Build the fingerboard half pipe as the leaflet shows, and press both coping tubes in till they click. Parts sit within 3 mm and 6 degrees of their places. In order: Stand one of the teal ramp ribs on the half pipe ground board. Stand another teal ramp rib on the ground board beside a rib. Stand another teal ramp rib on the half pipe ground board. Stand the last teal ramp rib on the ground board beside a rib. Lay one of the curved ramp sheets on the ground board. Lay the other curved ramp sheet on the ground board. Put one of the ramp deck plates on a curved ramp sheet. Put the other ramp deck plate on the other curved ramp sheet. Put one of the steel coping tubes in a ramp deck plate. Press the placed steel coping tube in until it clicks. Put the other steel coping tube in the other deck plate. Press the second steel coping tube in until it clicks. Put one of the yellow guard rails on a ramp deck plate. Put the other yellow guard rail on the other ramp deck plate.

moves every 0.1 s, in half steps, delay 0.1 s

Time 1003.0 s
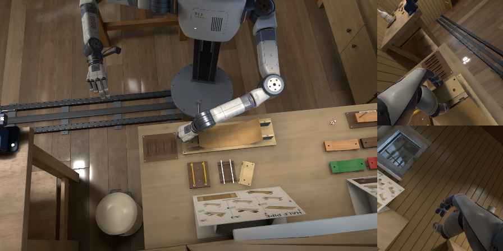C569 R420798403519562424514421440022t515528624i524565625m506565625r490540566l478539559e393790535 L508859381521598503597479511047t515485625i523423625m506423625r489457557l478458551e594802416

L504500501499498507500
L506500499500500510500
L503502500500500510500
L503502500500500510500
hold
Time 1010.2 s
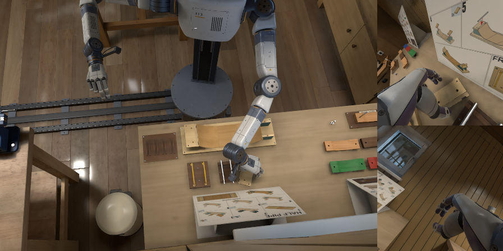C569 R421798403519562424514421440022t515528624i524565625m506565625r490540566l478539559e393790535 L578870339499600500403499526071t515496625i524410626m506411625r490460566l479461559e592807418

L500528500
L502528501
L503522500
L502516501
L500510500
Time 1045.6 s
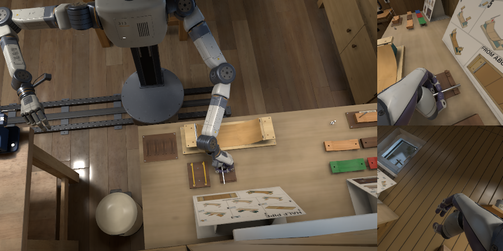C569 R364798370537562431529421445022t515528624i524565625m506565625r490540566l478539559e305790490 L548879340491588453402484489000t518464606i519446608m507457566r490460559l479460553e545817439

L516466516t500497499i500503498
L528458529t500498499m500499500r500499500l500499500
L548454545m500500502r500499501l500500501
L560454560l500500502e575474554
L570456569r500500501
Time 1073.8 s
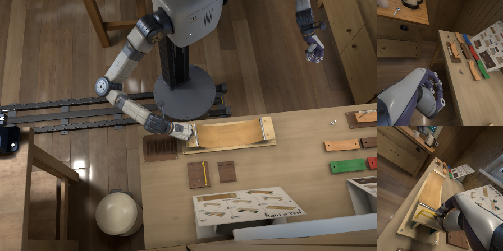C569 R505853380520598501598480495000t515543624i524551625m506551624r490543556l478541551e413832430 L656831464483562423409460488000t517460603i521450606m506456566r490458559l479460553e632783579

Rt500488501i500511500m500511501r500497504 Lt503489494i503510494r500499497
Rt500487501r500498504l500500503 Lt502494497i502506497m500500497l500499498
Rt500494500l501500502 Lt502499499i502501499m500499497r500499498l500499498
Rt500498500 Lt501502501i500498501r499499498
Rt500501500r500500502l500500502 Li497497501m500499501r499500500l501500500
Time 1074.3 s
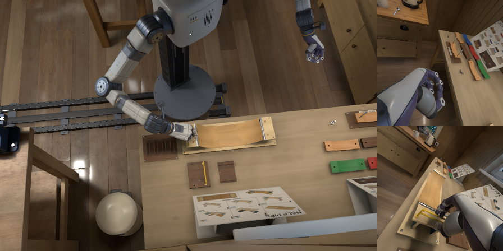C569 R505853380520598501598480495017t515530625i524562625m507562625r490539564l478540557e413832430 L656831464483562423409460488000t517459604i523450606m506456562r490457556l478458551e632783579

Rl500500501 Lm500501504r500501503l501501502
Rr500501501 Lt501496497i501504497m500501505r500501504l501502504
R500496500r500501501l501499501 Lt502487492i502513491r500501503
R498490499 Lt503481487i503517486m500500501r500500501l500500501
R497480497 Lt502485490i502513490m500500497r500499497l500499498
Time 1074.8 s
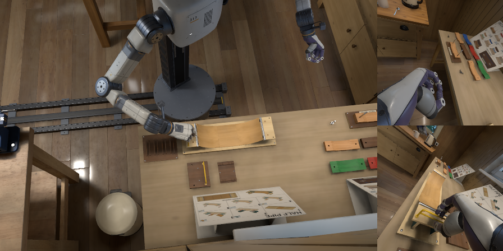C569 R505853380520598501598480495017t515531625i524563625m507562625r490540566l479539559e413832430 L656831464483562423409460488000t517459603i521449606m506456566r490458559l479460554e632783579

R497470495500500503500 Lt503490494i503510494r500499497
R503460484 Lt502494497i502506497l500499498
R511454468500496500500 Lt501499499i501501499m500499497r500499498l500499498
R524462442498494499500 Lt500503501i500498501r500499498l500499498
R535480420500492500500 Lm500499500r500500501l501500500
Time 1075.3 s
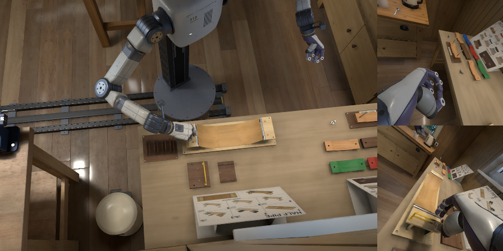C569 R506845377519598501598481496017t515531625i524563625m507562625r490540566l479539560e415828425 L656831464483562423409460488000t517459604i523450606m506456563r490457556l478458551e632783579

R543506408500492500500 Lt500502501m500501504r500501503l501501502
R546530403498490499500 Lt501495497i500505497m500501505r500502504l501502504
R545550405498490499500 Lt503486492i503513491
R544558406498490499500 Lt504480487i504517486m500500501r500500501l500500501
R540558414498492499500 Lt503484490i504514490m500500497r500499497l500499498
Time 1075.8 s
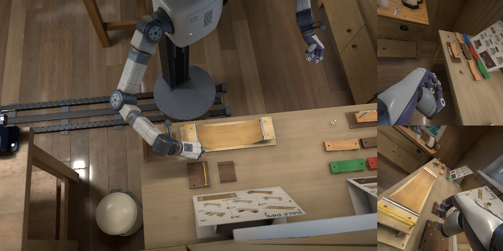C569 R516847355520598502598480504017t515531625i524563625m507562625r490540566l479539560e435828410 L656831464483562423409460488000t517460603i520449606m506456566r490458559l478460553e632783579

R535552423497494500500 Lt502489493i503510493r500499497
R527538442497496500500 Lt502494496i502506496l500499498
R518524463497496500500 Lt501499499i501502499m500499497r500499498l500499498
R508514481 Lt501502501i501498501r500499498l500499498
Lm500499501r499500500l501500500
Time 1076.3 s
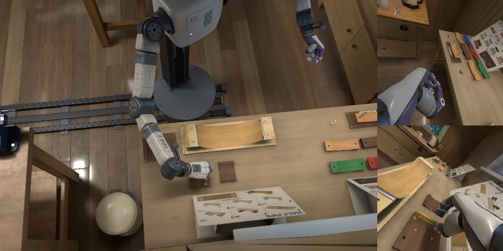C569 R524858338520598503597480510017t515531625i524563625m507562625r490540566l479539560e454825402 L656831464483562423409460488000t517459604i520449606m506456563r490457556l478458551e632783579

R500502497 Lt500502501m500501504r500501503l501501502
Lt501496497i501504497m500501505r500501504l501502504
Lt502487492i502512491r500501503
Lt503481487i503517486m500500501r500500501l500500501
Lt503485490i503513490m500500497r500499497l500499498
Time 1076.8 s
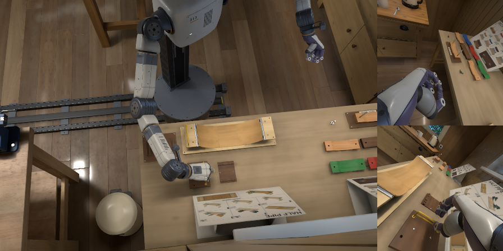C569 R524859337520598503597480510017t515531625i524563625m507562625r490540566l479539560e456824401 L656831464483562423409460488000t517459603i521449605m506456566r490458559l479460553e632783579

Lt502490494i503510494r500499497
Lt502494497i502506497l500499498
Lt501499500i501501500m500499497r500499498l500499498
Lt500503501i500498501r500499498
Lm500499501r499500500l501500500
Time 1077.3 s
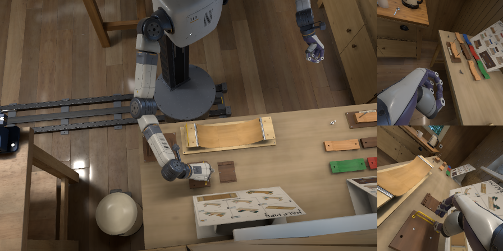C569 R524859337520598503597480510017t515531625i524563625m507562625r490540566l479539560e456824401 L656831464483562423409460488000t517459604i523450606m506456563r490457556l478458551e632783579

R500504500 Lm500501504r500501503l501501503
R500508500 Lt501495497i501505497m500501505r500502504l501501504
R503514500 Lt502486492i502513491r500501503
R504518501498500499500 Lt504480487i503517486m500500501r500500501l500500501
R504524501 Lt503484490i502513490m500500497r500499497l500499498
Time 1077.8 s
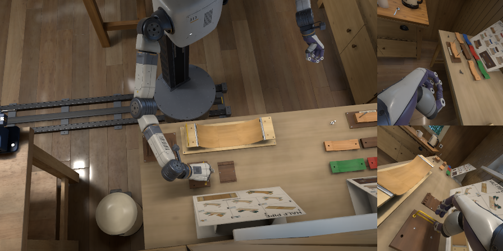C569 R524861337520598503597480510017t515531625i524563625m507562625r490540566l479539560e456825401 L656831464483562423409460488000t517460603i521450605m506456566r490458559l479459553e632783579

R504528501 Lt503489494i503510494r500499497
R504526501 Lt502494497i502506497
R504522501 Lt502499499i502501499m500499497r500499498l500499498
R503514500 Lt501502501i500498501r500499498
R500508500 Lm500499501r499500500l500501500
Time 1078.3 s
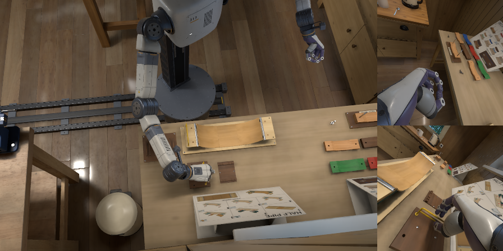C569 R525867337521598502597479510017t515531625i524563625m507562625r490540566l479539560e457827402 L656831464483562423409460488000t517459604i523450606m506456563r490457556l478458551e632783579

R500504500 Lm500501504r500501503l501502502
Lt501496497i501504497m500501505r500502504l501502504
Lt502487492i502512491r500501503
Rt500506500i500495500m500494500 Lt503481487i503517486m500500501r500500501l500500501
Lt503485490i502514490m500500497r500499497l500499498
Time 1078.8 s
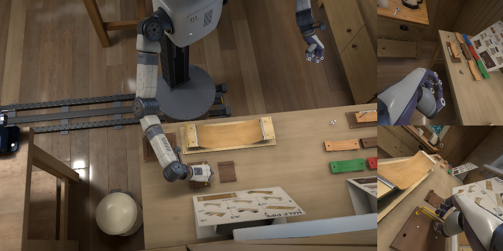C569 R526868337521598502597479510017t515531625i524563625m507562625r490540566l479539560e458827403 L656831464483562423409460488000t517459603i521449605m506456566r490458559l478460554e632783579

Ri500494500m500494500 Lt503490494i503510494r500499497
Rt500505500i500494500m500494500 Lt502494497i502506497l500499498
Rt500505500i500494500m500494500 Lt501499499i501501499m500499497r500499498l500499498
Rt500505500i500494500 Lt500503501i500498501r500499498
Rt500502499i500497499m500498499 Lm500499501r499500500l501500500
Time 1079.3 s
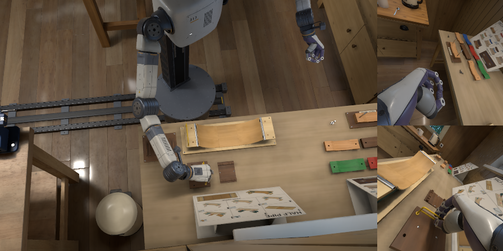C569 R526868337521598502597479510000t515539625i524554626m507553626r490540566l479539560e458827403 L656831464483562423409460488000t517459604i523450606m507456563r490457556l478458551e632783579

Rt500507498i499495498m499496498r500500499l500501499 Lt500502501m500501504r500501503l501501502
Rt501511496i498493497m499494497r500500497l500500497 Lt501495497i500505497m500501505r500501504l501502504
Rt501515495i499496498m499494497l501500497 Lt503486492i503513491r500501503
Rt502515495r500500497l501500497 Lt504480487i504517486m500500501r500500501l500500501
Rt502514495r500500497l501500497 Lt503484490i504514490m500500497r500499497l500499498
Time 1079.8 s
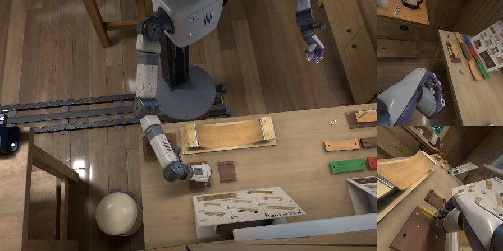C569 R526868337521598502597479510000t515540625i523549625m506548624r490540564l479539558e458827403 L656831464483562423409460488000t517460603i520449606m507456566r490458559l479460554e632783579

R500496500r500500497 Lt502489493i503510493r500499497
R500494500 Lt502494496i502506496l500499498
R500488500r500500497l500500498 Lt501499499i501502499m500499497r500499498l500499498
R500484500 Lt501502501i501498501r500499498l500499498
R503478503 Lm500499501r499500500l501500500
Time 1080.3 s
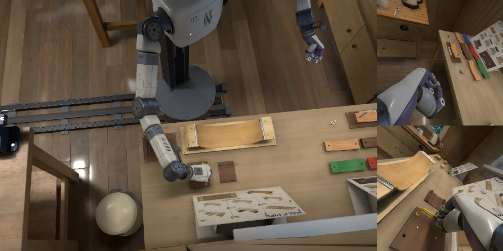C569 R526867337521598502597479510000t515540625i524549625m506548624r491540560l479539554e458827402 L656831464483562423409460488000t517459604i520449606m507456563r490457556l478458551e632783579

R509474508r499501498l500501498 Lt500502501m500501504r500501503l501501502
R524470518 Lt501496497i501504497m500501505r500502504l501502504
R542470527500502500500 Lt502487492i502512491r500501503
R562472541 Lt503481487i503517486m500500501r500500501l500500501
R580472554501504498500i499498499r500502499l500501499 Lt503485490i503513490m500500497r500499497l500499498
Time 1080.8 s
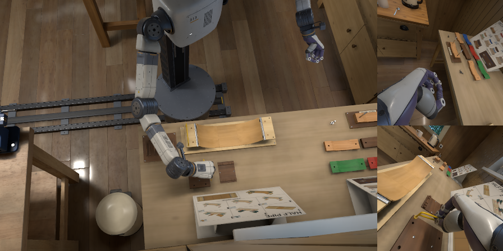C569 R530860340520598502597479510000t515541624i523549625m506549624r490541557l479540552e457827403 L656831464483562423409460488000t517459603i521449605m507456566r490458559l479460554e632783579

R591474560 Lt502489494i503510494r500499497
R594474562500504500500 Lt502494497i502506497l500499498
R594472562 Lt501499499i501501499m500499497r500499498l500499498
R594472562 Lt500503501i500498501r500499498l500499498
R592474561501502498500 Lm500499501r499500500l501500500
